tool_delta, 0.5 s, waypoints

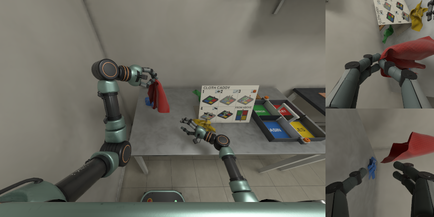R 132 602 386, -79 15 59, -9 -99 13, 54, tips 0 -35 145, 12 36 146, -12 35 147. L -48 317 481, 65 51 56, -20 83 -53, 0, tips 0 6 145, 12 -6 148, -12 -6 145. Base. Head 0 49. Camera 1551, 0 75 66, 100 0 0

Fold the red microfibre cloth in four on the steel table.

R497501501505503525495t500502500i500496500m500498500 L497514500492504539500t500479488i500521489m500515493 B500500500
